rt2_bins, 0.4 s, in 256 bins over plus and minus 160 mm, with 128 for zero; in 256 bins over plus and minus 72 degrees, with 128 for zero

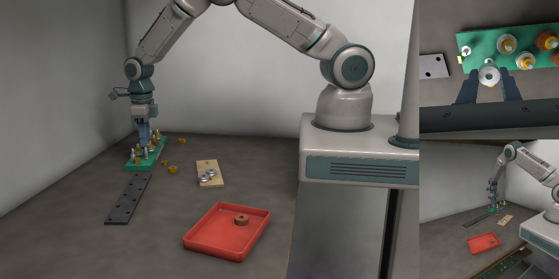R 638 14 881, 0 0 -100, 17 -99 0, 31. Base. Camera 169 1090 1252, 23 -92 -31, -97 -23 -3

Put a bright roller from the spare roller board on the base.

0 128 128 126 128 128 128 194 128 128 128
